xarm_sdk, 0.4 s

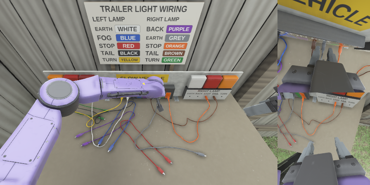R 379 -401 288, 36 14 -92, 37 -93 0, 68. L 611 -100 84, 50 -18 -84, -1 -98 21, 26. Base. Head 0 46. Camera 131 -1 621, 69 1 -72, 1 -100 0
right.set_servo_cartesian([379.3, -401.2, 287.5, -180.0, -22.7, 21.7])
right.set_gripper_position(616)
left.set_servo_cartesian([611.5, -99.9, 83.8, 166.1, -29.7, 6.4])
left.set_gripper_position(236)
base.move(0.0, 0.0, 0.0)
head.move(0.5, 46.4)

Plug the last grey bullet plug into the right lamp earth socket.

right.set_servo_cartesian([410.2, -380.4, 235.6, -179.8, -25.3, -18.1])
right.set_gripper_position(462)
left.set_servo_cartesian([557.0, -2.2, 140.6, 168.9, -28.5, -1.6])
left.set_gripper_position(326)
base.move(0.2, 0.0, 0.0)
